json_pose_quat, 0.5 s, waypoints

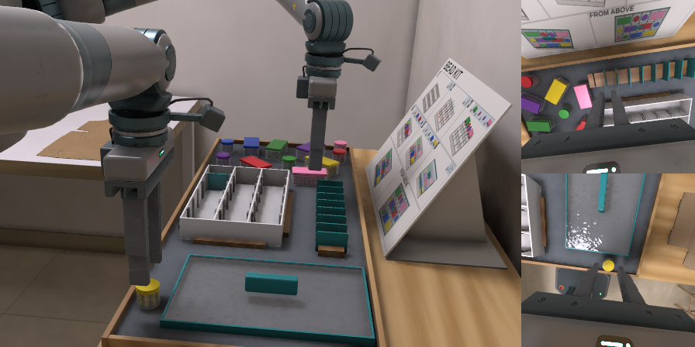R 431 -184 857, 0 0 -100, 5 -100 0, 45. L 622 226 871, -1 0 -100, 5 -100 0, 16. Camera 658 -803 1228, -13 93 -35, 99 15 4
{"right": {"position": [0.431, -0.184, 0.857], "rotation": [0.001, -1.000, -0.023, -0.001], "gripper": 0.045}, "left": {"position": [0.622, 0.226, 0.871], "rotation": [0.001, -1.000, -0.027, 0.007], "gripper": 0.016}}

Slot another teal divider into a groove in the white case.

{"right": {"position": [0.431, -0.184, 0.858]}, "left": {"position": [0.651, 0.229, 0.864], "rotation": [-0.001, -1.000, -0.023, -0.001]}}
